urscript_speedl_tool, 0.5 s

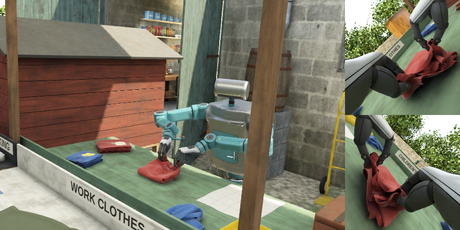R -16 651 1891, -14 91 -40, -31 -42 -85, 0, tips 16 44 122, 21 55 125, 4 55 124. L 72 653 1801, -40 91 -13, 86 42 28, 3, tips 17 -40 123, 20 -59 125, 4 -57 125. Base. Camera 718, 1 20 98, 100 -6 0

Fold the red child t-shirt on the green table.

speedl(in_tool([-0.033, 0.060, 0.028, 0.00, 0.00, 0.00]), a=5) # right
rq_move(255) # right
set_thumb([0.000, 0.000, 0.000]) # right
set_index([0.000, 0.000, 0.000]) # right
set_middle([0.000, 0.000, 0.000]) # right
speedl(in_tool([-0.032, -0.061, 0.028, 0.00, 0.00, 0.00]), a=5) # left
rq_move(255) # left
set_thumb([0.000, 0.000, 0.000]) # left
set_index([0.000, 0.000, 0.000]) # left
set_middle([0.000, 0.000, 0.000]) # left
set_base([-0.075, 0.000, 0.000])
